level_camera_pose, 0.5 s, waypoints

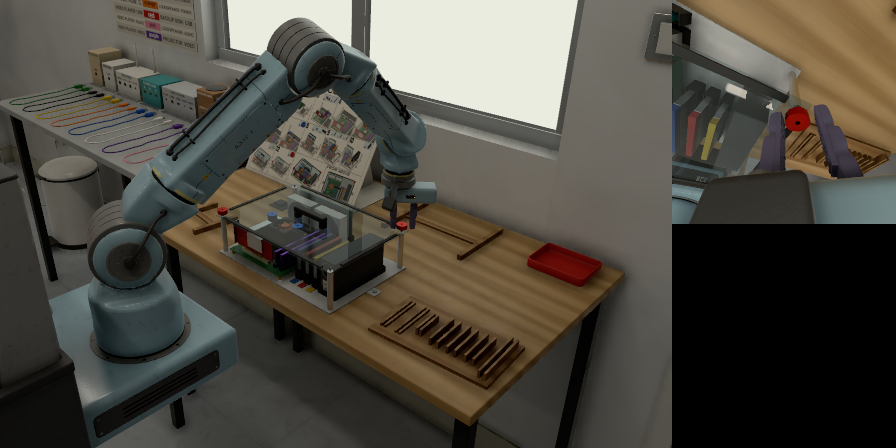R 129 627 1210, 0 100 0, 100 0 -5, 28. Base. Camera 742, 0 46 89, 100 0 0
R532657552500600500600500495028 B500500500

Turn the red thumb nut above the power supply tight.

R533657550500600500563500578028
